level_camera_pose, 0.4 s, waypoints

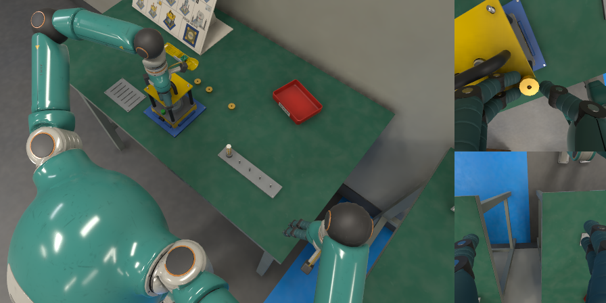R 184 764 138, 0 100 1, -76 -1 65, 126, tips 0 -75 146, 12 74 147, -12 74 147. L -204 815 594, 0 100 0, 36 0 -93, 22, tips 0 20 145, 12 -20 147, -12 -19 146. Base. Camera 968, -2 89 46, 100 2 0
R546691285500600501424499565126t500500500i500500500m500500500 L449704398500600500536500407022t500500500i500500500m500500500 B500500500

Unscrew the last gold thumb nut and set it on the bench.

L449704398500600500527500404020t500498500i500504500m500503500
